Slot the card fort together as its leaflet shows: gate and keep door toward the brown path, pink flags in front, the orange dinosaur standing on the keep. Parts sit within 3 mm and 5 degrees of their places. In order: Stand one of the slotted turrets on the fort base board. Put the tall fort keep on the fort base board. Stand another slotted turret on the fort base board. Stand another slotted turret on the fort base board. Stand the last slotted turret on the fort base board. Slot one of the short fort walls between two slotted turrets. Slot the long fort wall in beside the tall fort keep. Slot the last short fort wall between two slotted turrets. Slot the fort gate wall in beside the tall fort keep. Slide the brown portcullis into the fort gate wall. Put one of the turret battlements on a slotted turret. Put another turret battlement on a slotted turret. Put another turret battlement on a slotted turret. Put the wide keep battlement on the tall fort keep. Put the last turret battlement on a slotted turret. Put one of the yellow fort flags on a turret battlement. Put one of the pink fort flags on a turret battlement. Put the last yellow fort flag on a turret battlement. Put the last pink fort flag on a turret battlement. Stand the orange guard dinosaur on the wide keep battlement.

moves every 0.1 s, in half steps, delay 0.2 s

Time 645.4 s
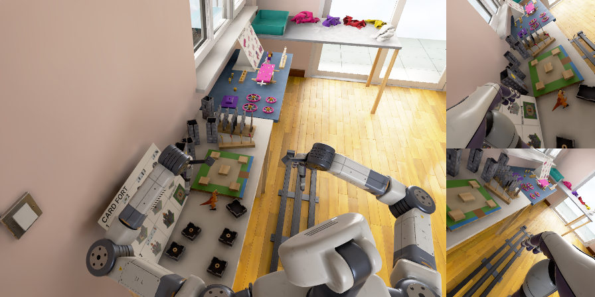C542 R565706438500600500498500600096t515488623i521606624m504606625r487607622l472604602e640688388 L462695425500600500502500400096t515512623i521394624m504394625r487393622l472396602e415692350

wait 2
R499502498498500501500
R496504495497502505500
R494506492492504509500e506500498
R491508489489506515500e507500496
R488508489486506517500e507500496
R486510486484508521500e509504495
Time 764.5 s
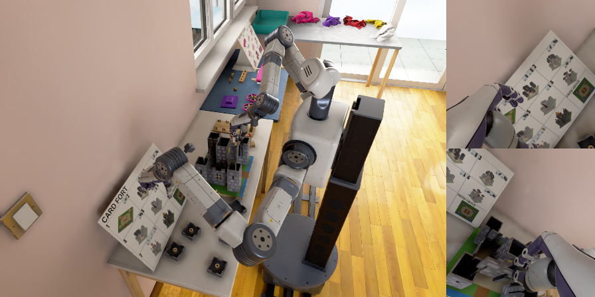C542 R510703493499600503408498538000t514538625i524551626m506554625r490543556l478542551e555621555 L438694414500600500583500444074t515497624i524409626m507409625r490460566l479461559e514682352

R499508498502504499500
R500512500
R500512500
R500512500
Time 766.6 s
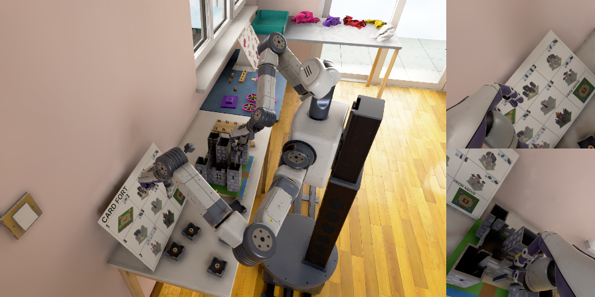C542 R510718493500600504409499542000t514538625i524551626m506554625r490543556l478542551e547625550 L438694414500600500583500444074t515497624i524409626m507409625r490460566l479461559e514682352

R498526501500498500500e475532511
R498532501e465546517
R498534501e462554520
R500540500e460560515
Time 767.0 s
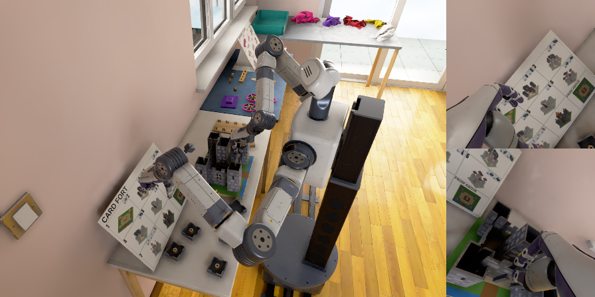C542 R510723493500600504409499541000t514538625i524551626m506554625r490543556l478542551e542631551 L438694414500600500583500444074t515497624i524409626m507409625r490460566l479461559e514682352

R502544499e460564515
R500546500e462566514
R500548500e465568511
R500544500e469564510
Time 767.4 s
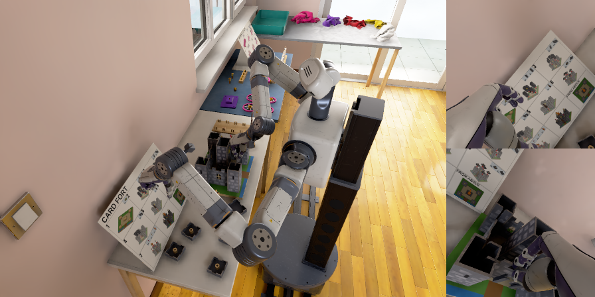C542 R510731493500600503409499541000t514538625i524551626m506554625r490543556l478542551e535643554 L438694414500600500583500444074t515497624i524409626m507409625r490460566l479461559e514682352

R500532500e479548510
R500522500e487538509
R500516500e490534506
R500510500e492526506
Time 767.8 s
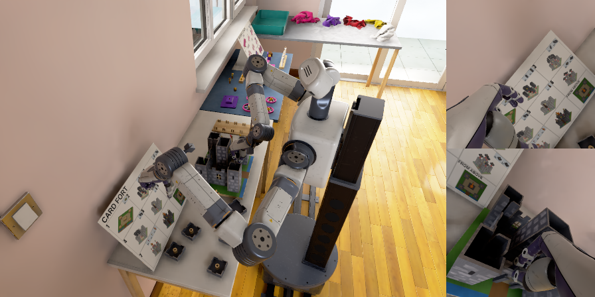C542 R510738493500600504409499541000t514538625i524551626m506554625r490543556l478542551e530653556 L438694414500600500583500444074t515497624i524409626m507409625r490460566l479461559e514682352

R500504500
hold
hold
Rt502507498i500499500m500497499
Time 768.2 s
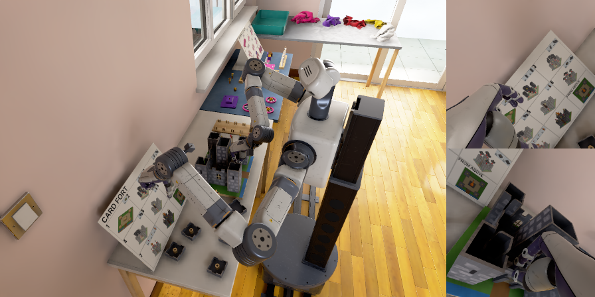C542 R510739493500600504409499541000t514538625i524551626m506554625r490543556l478542551e529657557 L438694414500600500583500444074t515497624i524409626m507409625r490460566l479461559e514682352

Rt501500500i500501500m500499500e498514507
Rt500498500i500502501m500502500
Rt500496500i500504501m500504500
Rt500492499i500514500m500510500r500499502l500499501
R502500499t501493499i500512499m500506500r500497503l500499503
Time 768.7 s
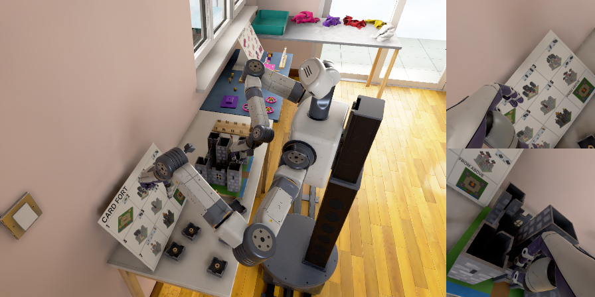C542 R510739493500600504409499541003t514535625i524551626m506555625r490543556l478542551e529658557 L438694414500600500583500444074t515497624i524409626m507409625r490460566l479461559e514682352

Rt501498500i500511500r500498506
Ri500502500r500499504l501499506
Rt500502500m501500500e498508504
R504500499i500498499r500500502l500500503e496516508
